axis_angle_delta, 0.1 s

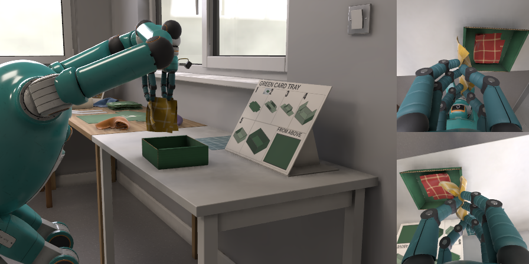R 458 -10 213, 6 0 -100, 2 100 1, 0, tips 0 -10 145, 12 4 145, -12 3 147. L 522 -12 213, -6 0 -100, -2 -100 1, 0, tips 0 1 145, 12 -13 144, -12 -8 148. Base. Camera 24 -1602 365, 35 92 -17, 93 -36 -1

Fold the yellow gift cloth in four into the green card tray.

right position: 0.0 0.0 0.0; thumb: 0.0 1.2 -0.6; index: 0.0 -0.6 -0.3; middle: 0.0 -1.1 -0.5
left position: 0.0 0.0 0.0; thumb: 0.0 -1.1 -0.5; index: 0.0 0.2 -0.1; middle: 0.0 1.6 -0.7
base: -0.1 -2.9 0.0
